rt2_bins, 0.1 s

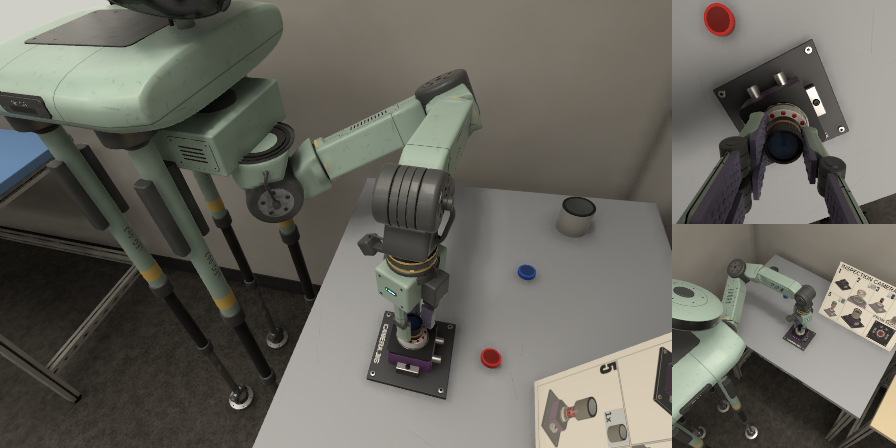R 560 -166 94, 0 0 -100, -34 -94 0, 28. Base. Camera 661 -482 624, -39 62 -68, 90 42 -14

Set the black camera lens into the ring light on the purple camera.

0 128 128 128 128 127 85 211 128 128 128
